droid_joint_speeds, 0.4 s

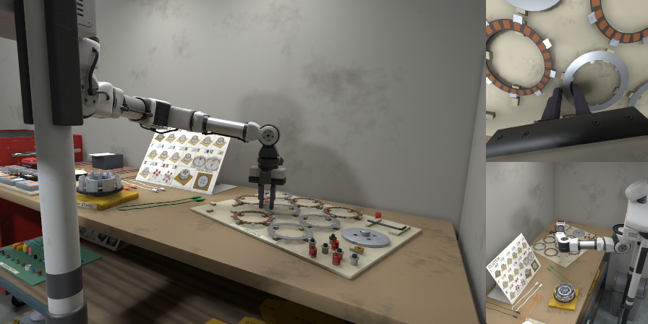R joints -17 84 98 91 96 82 97, 721 -265 25, 1 -1 -100, 14 -99 1, 23. Torso joints 678. Base. Camera -174 -592 299, 90 42 -14, 43 -90 4

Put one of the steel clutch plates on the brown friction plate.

[0.00, 0.00, 0.00, 0.00, 0.00, 0.00, 0.00, 0.94, 0.000, 0.000, 0.000, 0.000]
